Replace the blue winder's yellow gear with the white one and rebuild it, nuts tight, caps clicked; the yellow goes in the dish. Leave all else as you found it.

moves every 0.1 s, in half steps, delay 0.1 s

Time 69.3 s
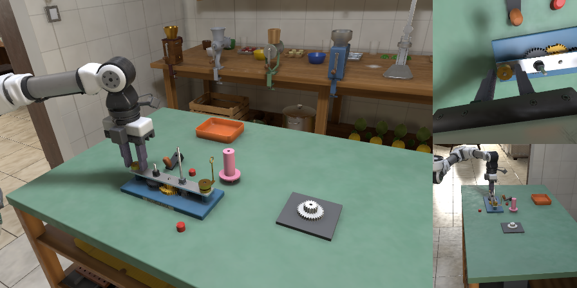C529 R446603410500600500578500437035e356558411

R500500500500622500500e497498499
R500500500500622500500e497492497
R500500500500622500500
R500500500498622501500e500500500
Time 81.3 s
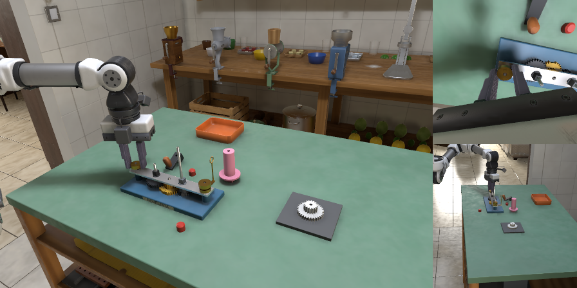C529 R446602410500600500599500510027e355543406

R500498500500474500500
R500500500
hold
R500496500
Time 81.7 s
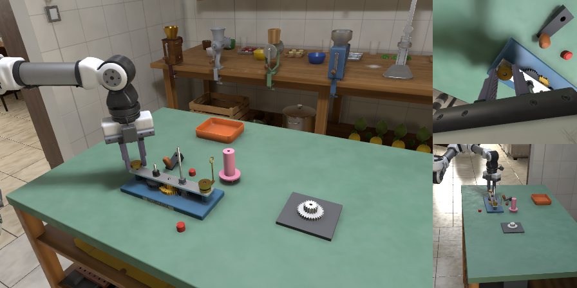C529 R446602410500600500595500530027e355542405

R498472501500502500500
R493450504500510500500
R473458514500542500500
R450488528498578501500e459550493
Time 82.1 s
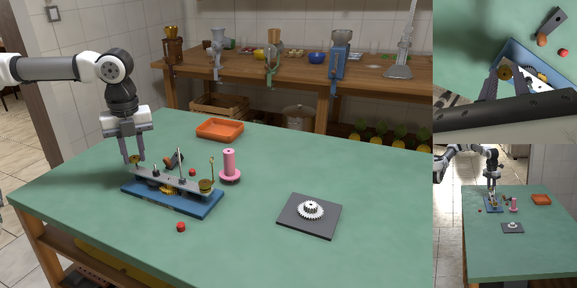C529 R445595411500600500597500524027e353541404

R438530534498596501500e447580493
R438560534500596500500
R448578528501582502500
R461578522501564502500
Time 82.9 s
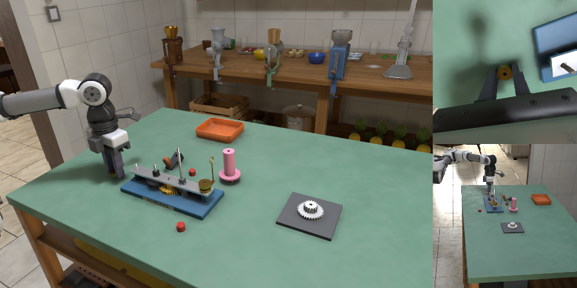C529 R429614420500600500579500439027e340564400

hold
R500504500500500500515
hold
hold
hold
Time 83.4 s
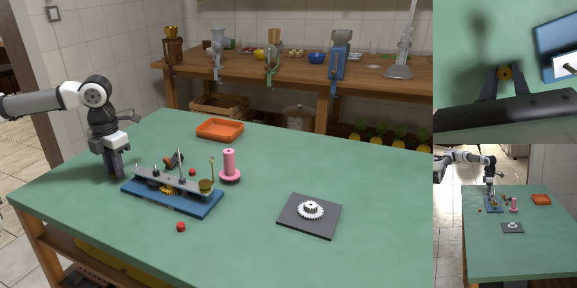C529 R429614420500600500579500439027e340564400

hold
hold
R502496499
R504472499
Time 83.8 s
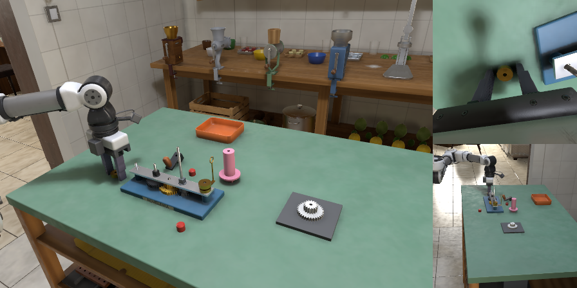C529 R429615420500600500579500439042e340564400

R508446497500502500500
R521424488500510500500
R540416476500518500500e535440515
R560422465500526500500e551424518
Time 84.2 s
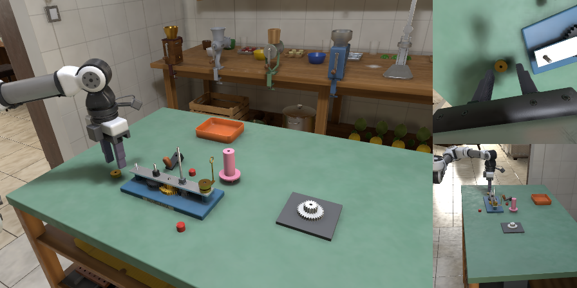C529 R433600417500600500575500434042e344555402

R572434458500532500500e564436527
R581444453500538500500
R585452452498538501500
R585454452498538501500
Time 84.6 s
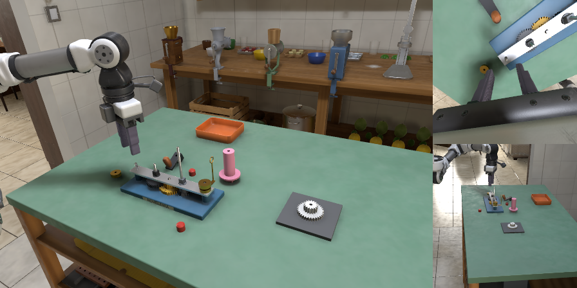C529 R449588407500600500556501417042e360544409

R585456452499538498500
R587456451499538498500
R587458451500540500500
R588466449500540500500
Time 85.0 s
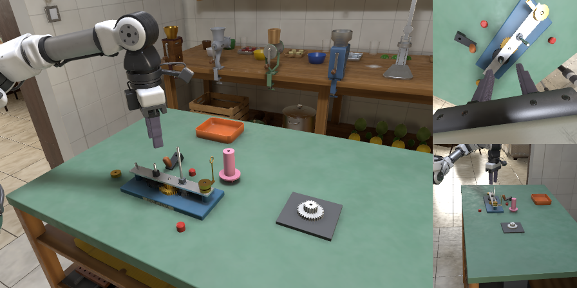C529 R468578397500600500530500405042e380538414

R590478448499540498500
R591500450499540498500
R582524455500538500500
R553560469500524500500
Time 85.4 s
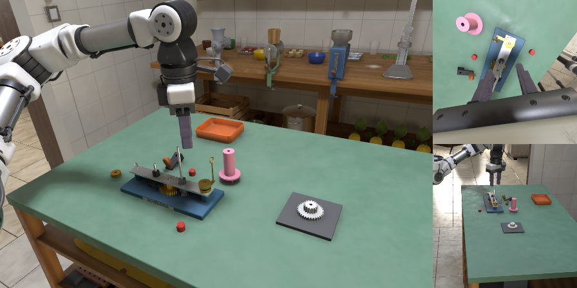C529 R486578386500600500501500400042e402537416

R523586486499510498500
R506584498e503542516
R500564500e500536513
R500534500500500500500
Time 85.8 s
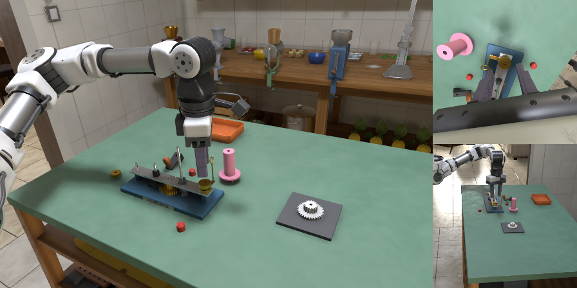C529 R489594384500600500496500400042e405544419

R500512500
hold
hold
R498512501500500500496
R498524501
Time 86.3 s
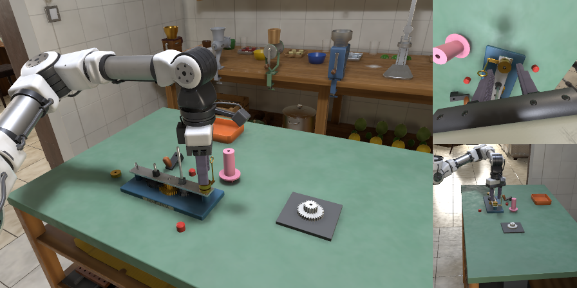C529 R489596384500600500496500400042e405545419

R498528501
R500522500
R500512500
hold
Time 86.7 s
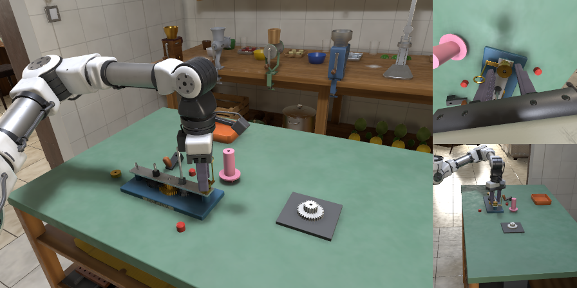C529 R489601384500600500496500400038e405547420

hold
hold
hold
hold
R500500500500500500462
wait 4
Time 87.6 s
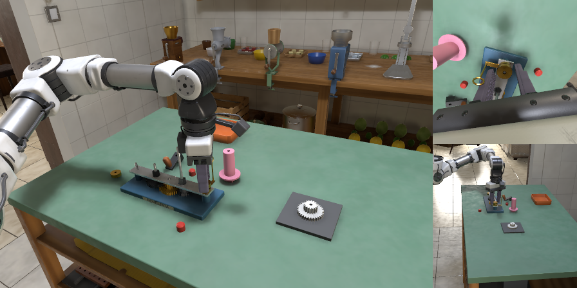C529 R489601384500600500496500400026e405547420

hold
R500500500500474500500
R500500500500428500500
R500500500500396500500
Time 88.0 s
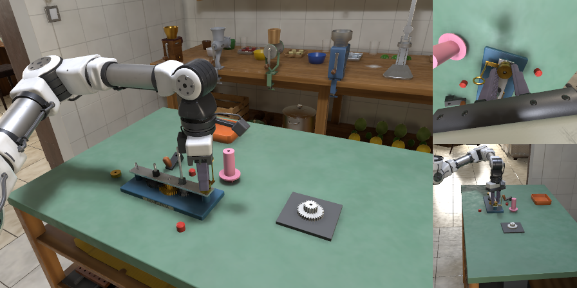C529 R489601384500600500510500400025e404545419

R500500500502386499500e499490496
R500500500502384499500e500498500
R500500500500382500500e503504501
R500500500500382500500e500498500
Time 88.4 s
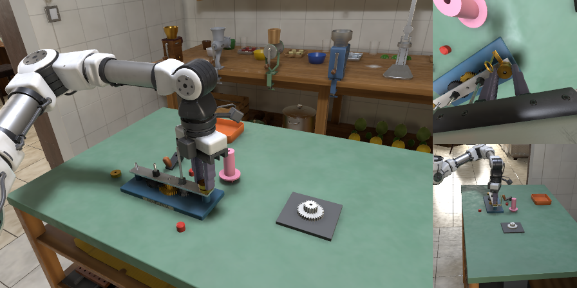C529 R489601384500600500580500440025e404543418

R500500500502384499500e499496498
R500500500502384499500e500500500
R500500500500382500500
R500500500499408498500
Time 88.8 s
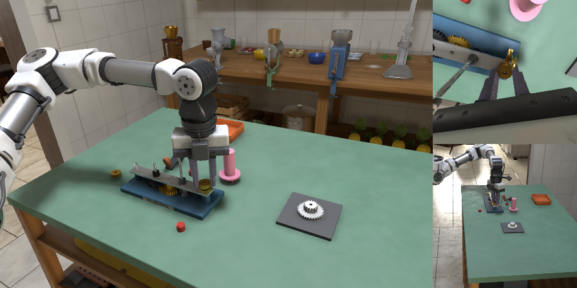C529 R489601384500600500598500521025e404542418

R500500500500454500500
hold
hold
R500500500500500500510
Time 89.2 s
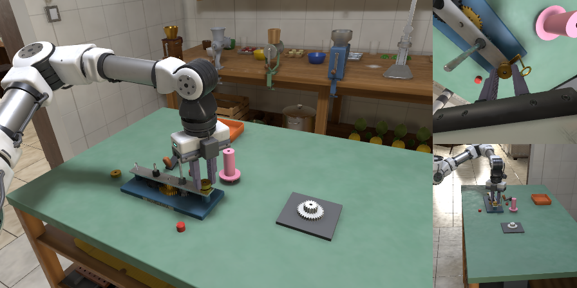C529 R489601384500600500587500550025e404539417

hold
hold
hold
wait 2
R500500500500508500500
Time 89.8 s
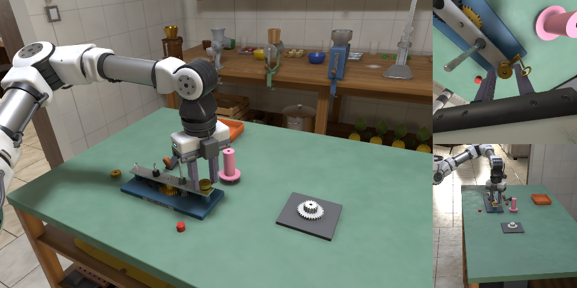C529 R489601384500600500587500550035e404539417

R500500500500548500500e501524510
R500500500500590500500
R500500500500612500500
R500500500500616500500
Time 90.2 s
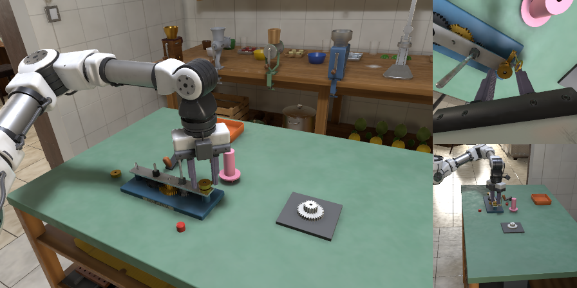C529 R489601384500600500600500498035e405545419

R500500500500616500500e508540510
R500502500501616502500
R500500500501616502500
R500500500500616500500
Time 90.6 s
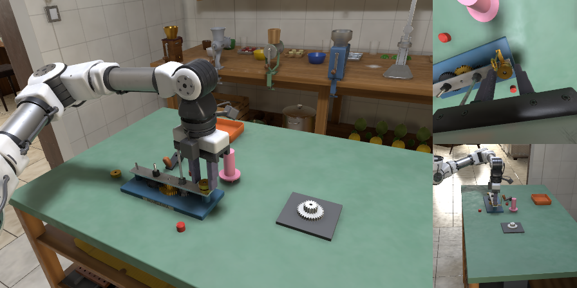C529 R489601384500600500565500424035e406553421

R500500500498618501500e501514504
R500500500498610501500e500500500
R500500500500570500500
hold
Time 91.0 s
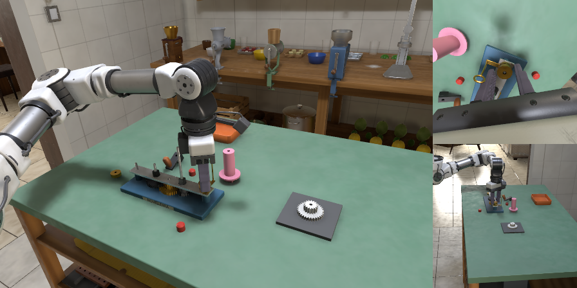C529 R489601384500600500498500400035e406555421

hold
hold
R500500500500500500465
hold
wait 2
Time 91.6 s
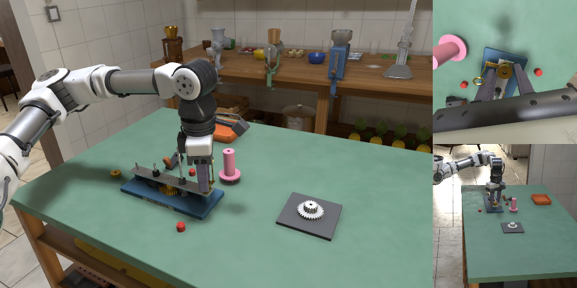C529 R489601384500600500496500400033e406555421

hold
hold
R500500500500474500500
R500500500500430500500
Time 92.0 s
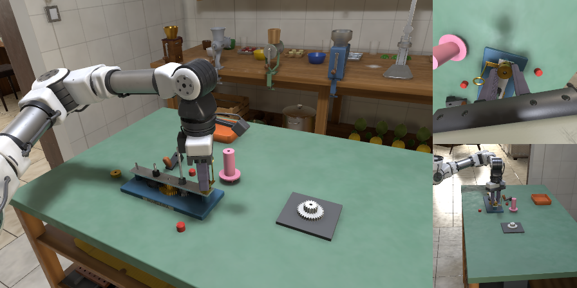C529 R489601384500600500498500400026e406554421

R500500500500396500500
R499500498500384500500
R499500498500384500500
R499500498500384500500e494466489
